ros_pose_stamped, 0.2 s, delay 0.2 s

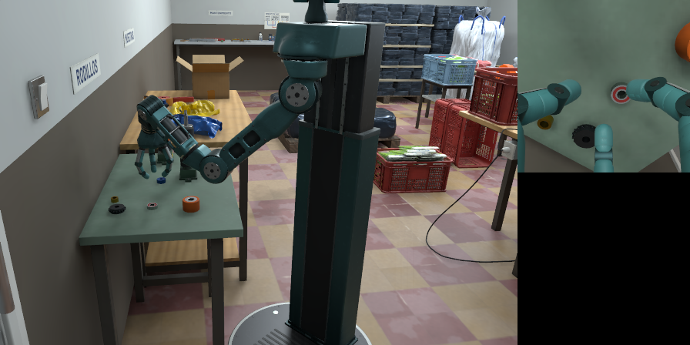R 260 -458 109, -2 1 -100, 47 89 0, 48, tips 0 -32 153, 28 16 153, -28 16 152. Base. Camera 1015 725 636, -68 -64 -36, -69 73 2
pose: {position: {x: 0.2602, y: -0.4584, z: 0.1091}, orientation: {x: -0.240, y: -0.971, z: -0.002, w: 0.010}}
gripper: {position: 0.0477}
thumb: {thumb_x: 0.0000, thumb_y: -0.0323, thumb_z: 0.1526}
index: {index_x: 0.0280, index_y: 0.0162, index_z: 0.1527}
middle: {middle_x: -0.0277, middle_y: 0.0160, middle_z: 0.1520}
base: {forward: 0.0000, left: 0.0000, turn_left: 0.000}

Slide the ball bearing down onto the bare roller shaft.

pose: {position: {x: 0.2983, y: -0.4276, z: 0.0666}, orientation: {x: -0.216, y: -0.976, z: 0.002, w: -0.001}}
gripper: {position: 0.0478}
thumb: {thumb_x: 0.0000, thumb_y: -0.0323, thumb_z: 0.1530}
index: {index_x: 0.0279, index_y: 0.0166, index_z: 0.1519}
middle: {middle_x: -0.0278, middle_y: 0.0165, middle_z: 0.1521}
